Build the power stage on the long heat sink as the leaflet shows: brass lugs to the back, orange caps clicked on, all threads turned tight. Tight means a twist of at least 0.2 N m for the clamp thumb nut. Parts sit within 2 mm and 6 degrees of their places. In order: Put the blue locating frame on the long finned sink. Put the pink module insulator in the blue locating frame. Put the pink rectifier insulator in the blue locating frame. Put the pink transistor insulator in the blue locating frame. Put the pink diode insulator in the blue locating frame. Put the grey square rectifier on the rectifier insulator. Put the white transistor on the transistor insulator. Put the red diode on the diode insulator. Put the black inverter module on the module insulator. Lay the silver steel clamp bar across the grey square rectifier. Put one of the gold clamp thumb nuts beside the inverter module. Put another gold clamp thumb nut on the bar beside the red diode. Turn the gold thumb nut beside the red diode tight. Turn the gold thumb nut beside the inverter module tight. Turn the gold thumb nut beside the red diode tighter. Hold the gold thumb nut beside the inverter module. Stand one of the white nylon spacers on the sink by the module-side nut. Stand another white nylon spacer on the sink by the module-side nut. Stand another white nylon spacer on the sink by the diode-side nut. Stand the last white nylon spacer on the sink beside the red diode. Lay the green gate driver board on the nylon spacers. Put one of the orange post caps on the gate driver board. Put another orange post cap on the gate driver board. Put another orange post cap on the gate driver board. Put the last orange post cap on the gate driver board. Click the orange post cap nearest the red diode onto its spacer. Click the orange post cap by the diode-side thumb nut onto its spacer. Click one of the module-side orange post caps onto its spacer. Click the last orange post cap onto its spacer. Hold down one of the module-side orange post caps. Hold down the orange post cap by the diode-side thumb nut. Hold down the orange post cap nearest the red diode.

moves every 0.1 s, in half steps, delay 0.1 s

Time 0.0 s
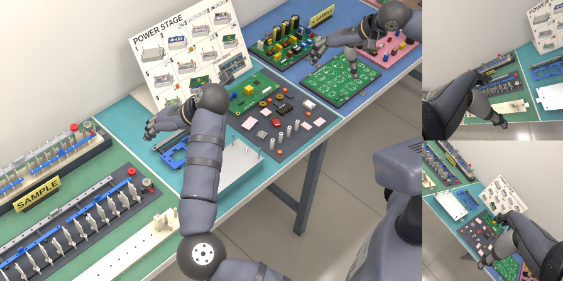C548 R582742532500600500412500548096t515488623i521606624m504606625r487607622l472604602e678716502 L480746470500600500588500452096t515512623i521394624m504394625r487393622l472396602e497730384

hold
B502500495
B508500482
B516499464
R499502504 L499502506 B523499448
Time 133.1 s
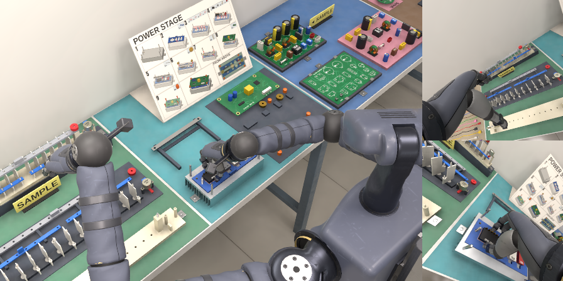C548 R502819502500600499431501572016t515525624i515567625m507545563r490542556l478542551e589789522 L427746439500600500578500437096t515512623i521394624m504394625r487393622l472396602e462745361

R500500500t500505499i500495499
Rt499500500i500499500
Rt500498500i500502500
Rt500497500i500503500
Rt500497500i500504500
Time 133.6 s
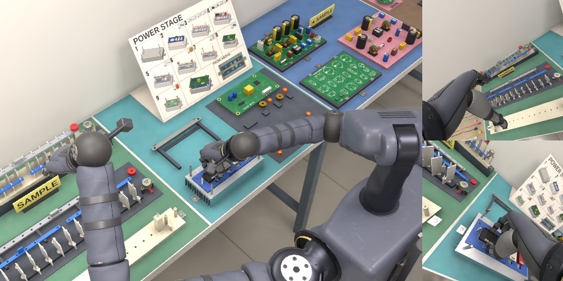C548 R502819502500600499431501572019t515523624i515570626m507545563r490542556l478542551e589789522 L427746439500600500578500437096t515512623i521394624m504394625r487393622l472396602e462745361

Rt500496500i500504500
hold
Rt500498500i500503500
Ri500503500
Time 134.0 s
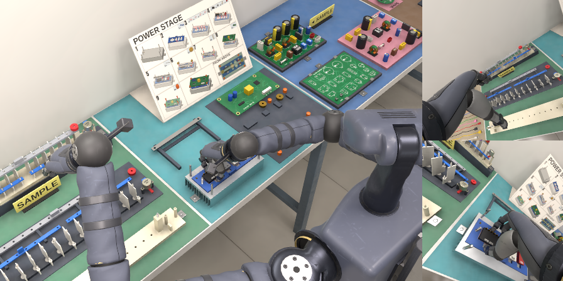C548 R502819502500600499431501572024t515519624i515572625m507545563r490542556l478542551e589789522 L427746439500600500578500437096t515512623i521394624m504394625r487393622l472396602e462745361

Ri500504500
R500496500
R500490500
R500482500m500500502r500499501l500499501
R500474500i500499500m500499506r500497503l500498504
R500478500r500499506l500499503
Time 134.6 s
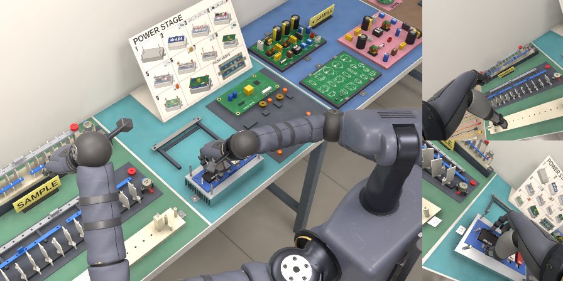C548 R502817502500600499431501572026t515519624i515575625m507545563r490542556l478541551e588788522 L427746439500600500578500437096t515512623i521394624m504394625r487393622l472396602e462745361

R502488500m500500506r500499505l501498503
Rm499500506l501499504
Rr500500502l501499504
Rr500500502
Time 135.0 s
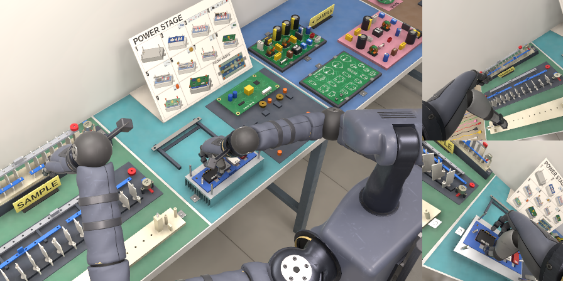C548 R502814502500600499431501572025t515519624i515574625m506544572r490540562l479539557e588787523 L427746439500600500578500437096t515512623i521394624m504394625r487393622l472396602e462745361

R497494503t500505500i500495500m500500502r500500503l500500502
R494484510
R485480524
R473484543t500504500i500495500
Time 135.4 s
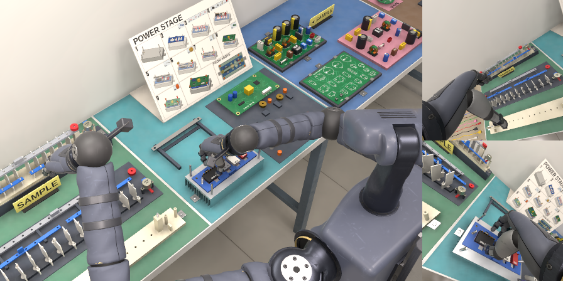C548 R501812503500600499431501572020t515522624i515571625m506543574r490540565l479539559e587786523 L427746439500600500578500437096t515512623i521394624m504394625r487393622l472396602e462745361

R462492563i500497500
R452496582t501514497i501486497m500500498r500501499l500501498
R445498589502500501500t500503499i500497499m500500499r500500501l501500500e484472502
R444498592t501511497i501488497m500500498r500500499l500500499
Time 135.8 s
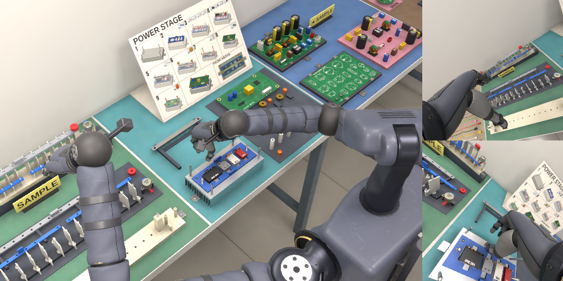C548 R494810515501600499431502572011t515528624i516565625m506543574r490540565l479539559e585782523 L427746439500600500578500437096t515512623i521394624m504394625r487393622l472396602e462745361

R444500594t499494502i499506502m500500501r500500501l500500501
R444504594
R447514589
R451526580502500501500
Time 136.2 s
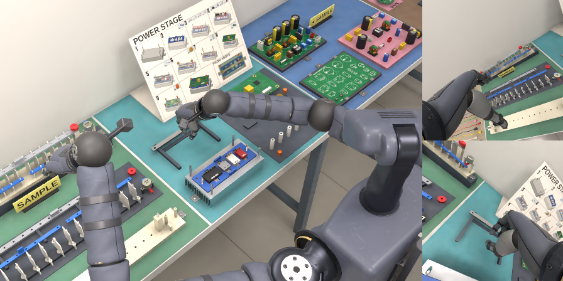C548 R482810535501600499431501572009t515530624i515563625m506543574r490540566l478539559e579776521 L427746439500600500578500437096t515512623i521394624m504394625r487393622l472396602e462745361

R462538563i500501500
R473546543
R486546526
R495538512
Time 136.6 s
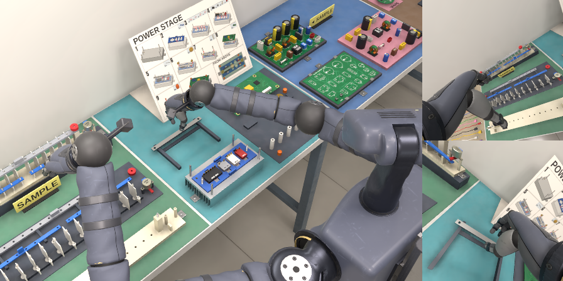C548 R473819550501600499430501572013t514527625i515566626m506543574r490540566l478539559e568773513 L427746439500600500578500437096t515512623i521394624m504394625r487393622l472396602e462745361

R499524504
hold
R500502498
R500500498
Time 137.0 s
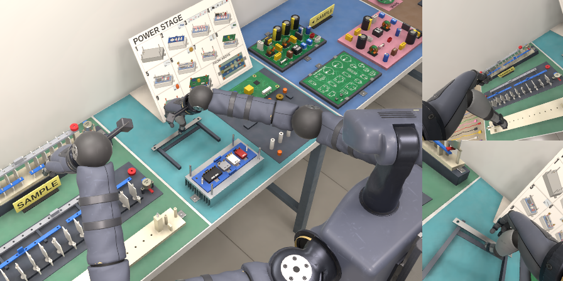C548 R473823551500600500431500572013t514527625i515566626m506543574r490540566l478539559e568774513 L427746439500600500578500437096t515512623i521394624m504394625r487393622l472396602e462745361

hold
R500506500e503494503
R500518500e500496502
R500524502500502502500e500500502
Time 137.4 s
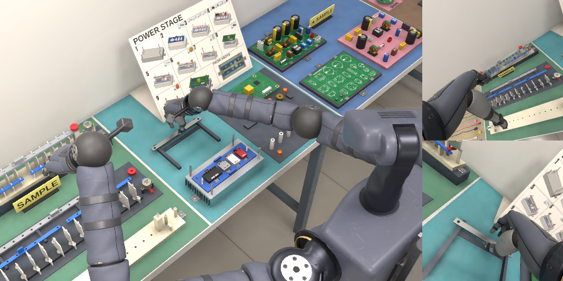C548 R473824550500600500430500572013t514527625i515566626m506543574r490540566l478539559e568774513 L427746439500600500578500437096t515512623i521394624m504394625r487393622l472396602e462745361

R500524500e500502500
R500518500e498500499
R500514500e498498499
R502508500
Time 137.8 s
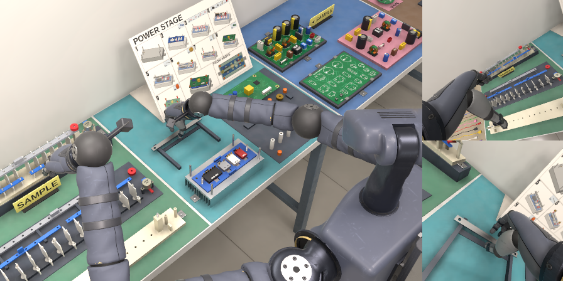C548 R472829550499600500431499572013t514527625i515566626m506543574r490540566l478539559e568774513 L427746439500600500578500437096t515512623i521394624m504394625r487393622l472396602e462745361

hold
hold
R500500500
hold
hold
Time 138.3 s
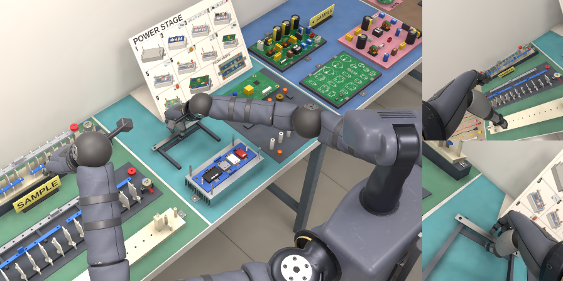C548 R473829551499600500431499572013t514527625i515566626m506543574r490540566l478539559e568774513 L427746439500600500578500437096t515512623i521394624m504394625r487393622l472396602e462745361

Rt500507500i500494500
hold
Rt500507500i500494500
Rt501506500i501494500
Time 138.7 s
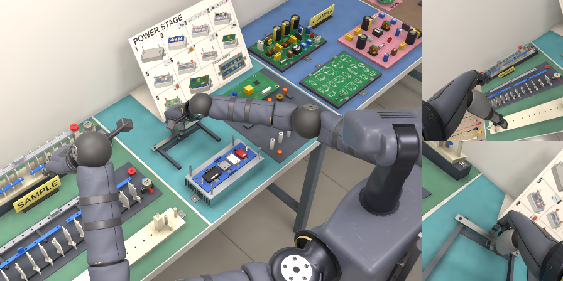C548 R473829550499600500431499572004t515533625i515561626m506543574r490540566l478539559e568774513 L427746439500600500578500437096t515512623i521394624m504394625r487393622l472396602e462745361

Rt501501500i501494500
Rt501504499i501496499
Rt501509497i501492497m500500498r500500498l501500499
Rt501514495i502489495m500500497r500500497l501500497
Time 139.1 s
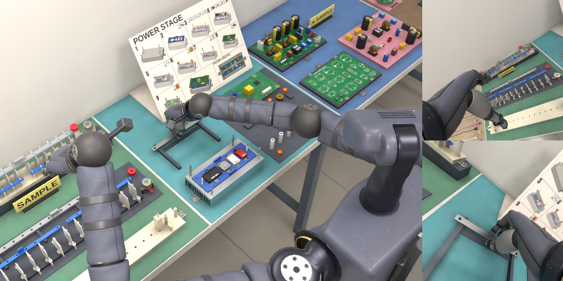C548 R473829550499600500431499572003t515533625i516559626m506543574r490540566l478539559e568774513 L427746439500600500578500437096t515512623i521394624m504394625r487393622l472396602e462745361

R500492500m500500497
R500480500m500500497r500500497l501500497
R501460498m500500497r500500497l500500498
R505442497m500500497l500500498
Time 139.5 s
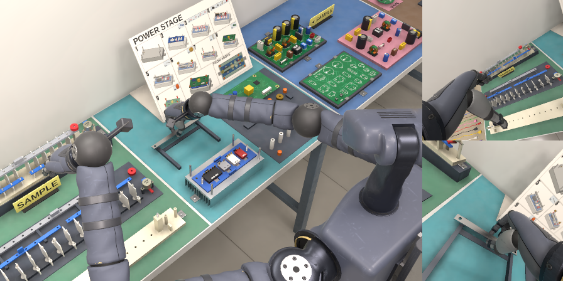C548 R473826550499600500431499572001t515535624i516559625m506544570r490540562l479539556e569773514 L427746439500600500578500437096t515512623i521394624m504394625r487393622l472396602e462745361

R516426488i501488496m500500497r500500497l500500498
R528418471
R543426455m500500497r500501497l500501498e548480546
R558444441
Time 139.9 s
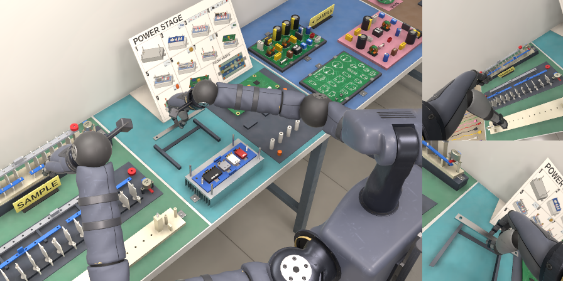C548 R478810545499600501431499572001t515535624i516559626m506544567r491540559l479540553e576768522 L427746439500600500578500437096t515512623i521394624m504394625r487393622l472396602e462745361

R568468430
R572484425t502511497m500501497r499501498l500501498
R572496423
R572500425e546512522
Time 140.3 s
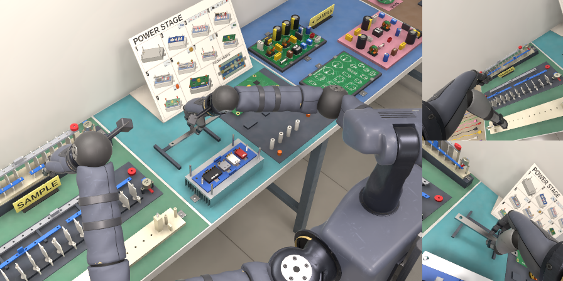C548 R492805530499600501431498572002t515535624i516559625m506545563r490541556l478541551e588771529 L427746439500600500578500437096t515512623i521394624m504394625r487393622l472396602e462745361

R570502425r500502499l500501500e539508517
R569502428e531512511
R559508436500500498500e524514507
R547516449e519516504
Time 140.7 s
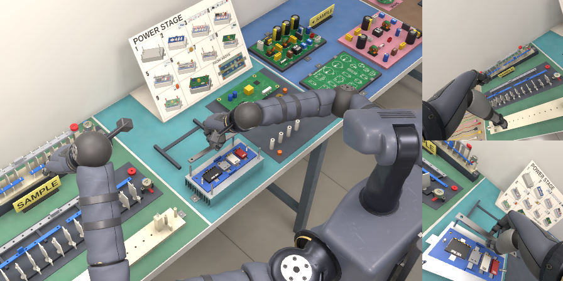C548 R505805516498600501431498573002t515534624i516558625m506545563r490543556l478542551e595773532 L427746439500600500578500437096t515512623i521394624m504394625r487393622l472396602e462745361

R533522465e513514501
R517524484
R505520495
R501510498
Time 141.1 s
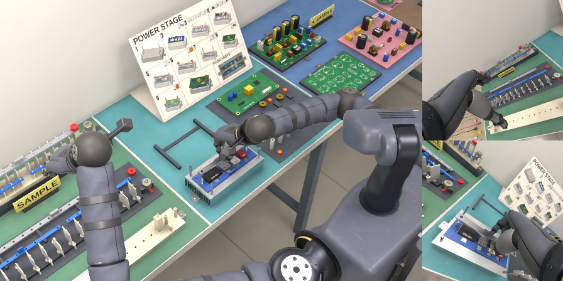C548 R511810510499600501431499573002t515534624i516558625m506545563r490543556l478542551e598776532 L427746439500600500578500437096t515512623i521394624m504394625r487393622l472396602e462745361

hold
hold
hold
Rt501512496l501499501
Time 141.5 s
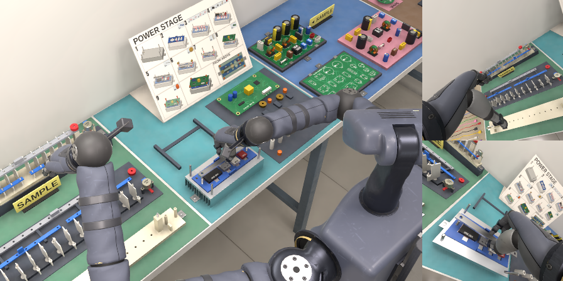C548 R511811510499600501431499573002t515534624i516558625m506545563r490543556l478542551e598776532 L427746439500600500578500437096t515512623i521394624m504394625r487393622l472396602e462745361

hold
hold
Rl501499501
hold
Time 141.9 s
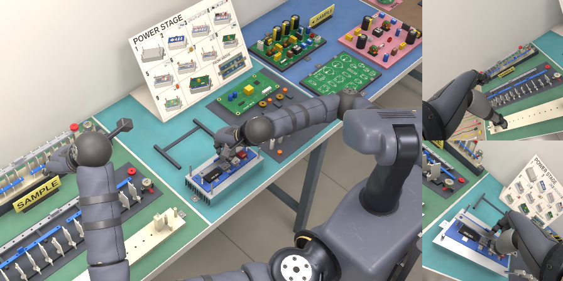C548 R511811510499600501431499573002t515535624i516559625m506545563r490543556l479541552e598776532 L427746439500600500578500437096t515512623i521394624m504394625r487393622l472396602e462745361

R500500500
hold
hold
hold
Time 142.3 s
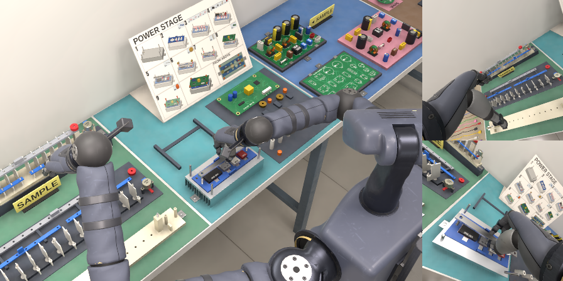C548 R511811510499600501431499573002t515535624i516559625m506545563r490543556l479540552e598776532 L427746439500600500578500437096t515512623i521394624m504394625r487393622l472396602e462745361

R500502500503502497500
R500506500507502494500
R500508500509502494500
R502506500507500494500
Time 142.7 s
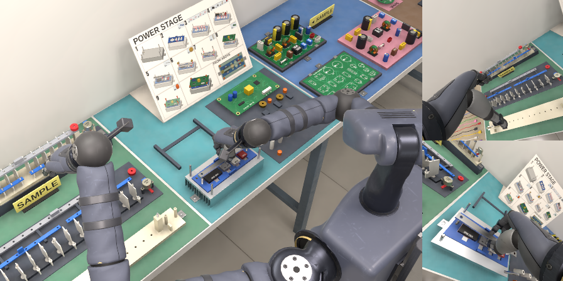C548 R511812510502600504432498573002t515535624i516559625m506545563r490543556l479540552e597776531 L427746439500600500578500437096t515512623i521394624m504394625r487393622l472396602e462745361

R501502498503500497500
R500500500502500500500
R500500500
hold
